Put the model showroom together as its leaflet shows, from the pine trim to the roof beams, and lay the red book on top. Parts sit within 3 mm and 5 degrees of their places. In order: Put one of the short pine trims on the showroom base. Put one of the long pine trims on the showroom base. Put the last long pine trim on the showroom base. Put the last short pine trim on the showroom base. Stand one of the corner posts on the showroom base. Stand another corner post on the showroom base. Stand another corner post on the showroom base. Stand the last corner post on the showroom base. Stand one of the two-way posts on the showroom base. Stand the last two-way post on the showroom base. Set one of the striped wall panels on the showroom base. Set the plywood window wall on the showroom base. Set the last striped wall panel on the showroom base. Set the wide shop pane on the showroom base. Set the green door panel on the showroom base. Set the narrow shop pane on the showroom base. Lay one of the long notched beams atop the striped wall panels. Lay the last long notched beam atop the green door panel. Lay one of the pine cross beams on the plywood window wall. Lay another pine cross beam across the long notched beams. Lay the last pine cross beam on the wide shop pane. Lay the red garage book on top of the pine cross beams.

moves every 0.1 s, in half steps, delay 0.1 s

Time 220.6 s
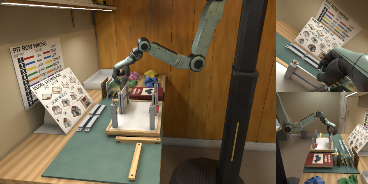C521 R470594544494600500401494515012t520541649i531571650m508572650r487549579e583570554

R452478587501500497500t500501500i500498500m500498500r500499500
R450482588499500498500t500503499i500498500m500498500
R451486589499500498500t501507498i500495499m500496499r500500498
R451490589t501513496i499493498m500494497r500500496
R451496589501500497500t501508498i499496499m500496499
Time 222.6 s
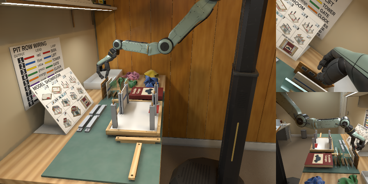C521 R433605610500600500401500514008t519542648i531569650m508570650r487548580e545548581

R499516498
R499520498
R500520500500502500500
R500520500
R500520500
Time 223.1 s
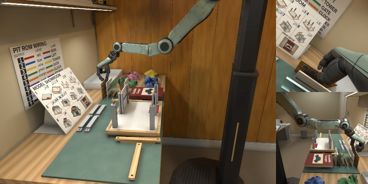C521 R433610610500600500401500514008t519542648i531569650m508570650r487548580e544548581

R500518500
R500514500
hold
hold
Rt500501500i500499500m500498500
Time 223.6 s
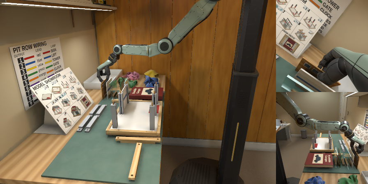C521 R433613610500600500401500514008t519542648i531569650m508570650r487548580e544547581

R500500500t500505500i500496500m500495500
hold
Rt500504500i500496500m500495500
R500498500t500499500i500495500m500500499
R500490500t501505498i499498499m500497498
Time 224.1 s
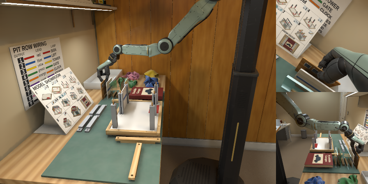C521 R433613610500600500401500514002t519544649i531565650m508565650r487548580e544547581

R500480500t502515495i498495498m499493497r500501497
R500466500t503525491i497492496m499490495r500500496
R502458499t503525490i498490495m499489494
R502458499i498489495m499488494r500500497
R500468500r500500497
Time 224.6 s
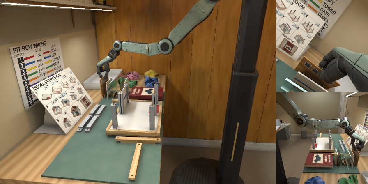C521 R433604610499600500401499514000t520547648i531565649m508564649r487548576e545548581

R498482501r500500497
Rr500501497
R500500500t502523491r500501497
hold
Rr500501497
hold
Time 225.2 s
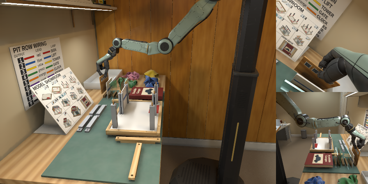C521 R433602610500600500401500514000t519547648i531565649m507564650r487550571e545548581

hold
R500484500r500501498
R500466500
R500448500
R502440499
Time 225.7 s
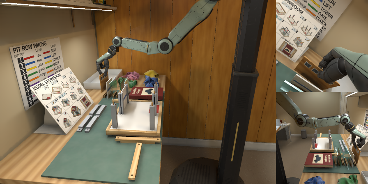C521 R433597610500600500401500514000t519547648i531565649m507564650r487551567e544547581

R500436500
R500436500
R500446500
R500460500
R500478500
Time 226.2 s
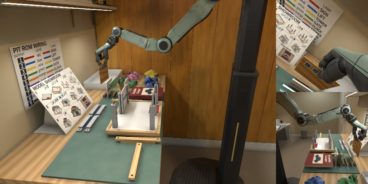C521 R433581610499600500401499514000t519547648i531565649m507564650r487551567e542545582

hold
hold
R507492483500494500500
R515480463500488500500
R524470441500480500500
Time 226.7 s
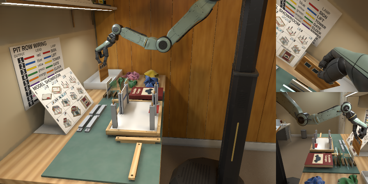C521 R434578607500600500401500511000t519547648i531565649m507564650r487551567e543546581

R532462423500474500500
R537456413500470500500
R538458408500468500500
R538460408498468501500
R539462406497468499500
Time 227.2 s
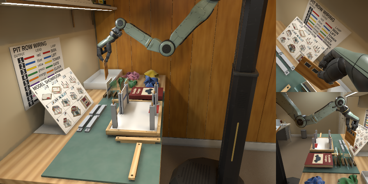C521 R443568585498600501401498485000t519547648i531565649m507564650r487551567e547552574

R540462403499468498500
R540468403500468500500
R539476401498468501500
R541484401497466499500t501523491
R541492401499466498500
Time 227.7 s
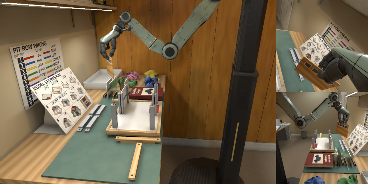C521 R454559559496600500410497457000t519547648i531565649m507564650r487551567e550555565

R541496401499466498500
R541500399497466499500
R542502398498466501500
R542502398498464501500
R541502399498466501500
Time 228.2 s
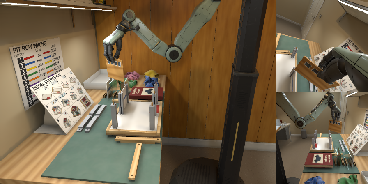C521 R466559531496600499429497430000t519547648i531565649m507564650r487551567e553557556

R541510401500466500500
R541514401500466500500
R541516401498466501500
R541516401498466501500
R541514401498468501500
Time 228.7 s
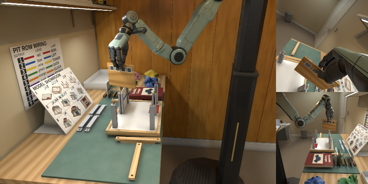C521 R478562503495600498455496411000t519547648i531565649m507564650r487551567e556558546

R539510401498468501500
R538510404498468501500
R536510411498470501500
R529518432500476500500t501523491m500487493
R520524455500484500500
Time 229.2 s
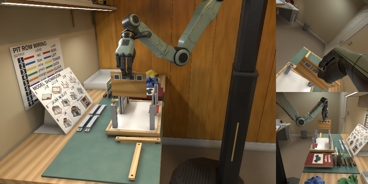C521 R488566477495600497483496401000t519547648i531565649m507564650r487551567e557557536

R511524477498492501500
R504522492
R500512500
hold
hold
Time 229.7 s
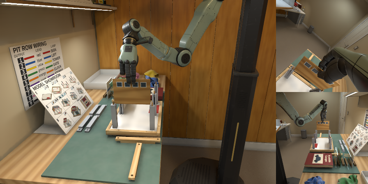C521 R491571472495600497489496401000t519547648i531565649m509564650r487551567e559558536

hold
hold
R501502502
R503506501
hold
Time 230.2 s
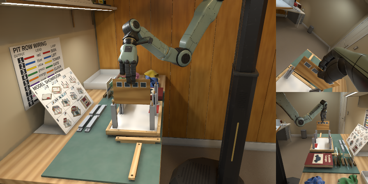C521 R491571473495600496489496401000t519547648i531565649m509564650r487551567e560558536

hold
hold
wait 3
R500500500500502500500
hold
hold
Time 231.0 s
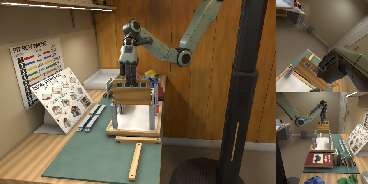C521 R491572472495600497488496401000t519547648i531565649m509564650r487551567e560559536

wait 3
R500502500
R500504500i498490496
R500506500
R500506500
hold
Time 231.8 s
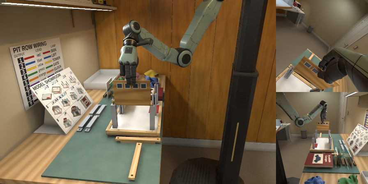C521 R491573472495600497488496401000t520547648i531565649m509564650r487551567e560559536

hold
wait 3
R501494502
R501488502
R500490500
hold
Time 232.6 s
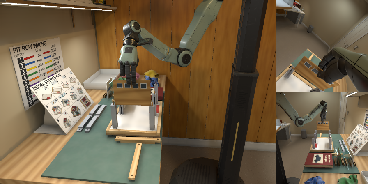C521 R491572473495600497488496401000t520547648i531565649m509564650r487551567e560558536

R500498500
hold
hold
hold
R500500500
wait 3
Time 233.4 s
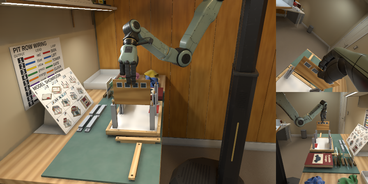C521 R491572472495600497488496401000t520547648i531565649m509564650r487551567e560558536

hold
Rt501523491i498491497m497486493
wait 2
R501504502
R501506502
R500508500
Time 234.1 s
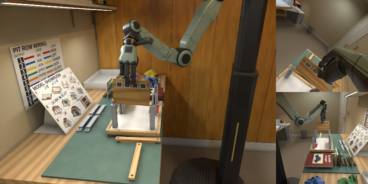C521 R491572473495600497488496401000t519547648i531565650m505564649r487551567e560559536

R500506500
Ri497490496m501488493
hold
hold
hold
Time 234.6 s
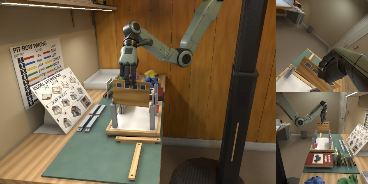C521 R491573473495600497488496401000t519547648i530566650m506563649r487551567e560559536

hold
R500492500
R500486500
R500488500
hold
Ri498489495
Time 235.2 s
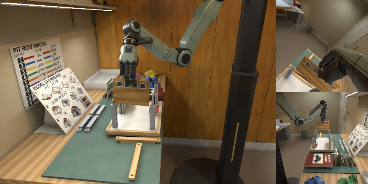C521 R491571473495600497488496401000t519547648i530566650m506563649r487551567e560558536

hold
hold
R500502500498492494500
R502502499499486490500
R500502500500490494500
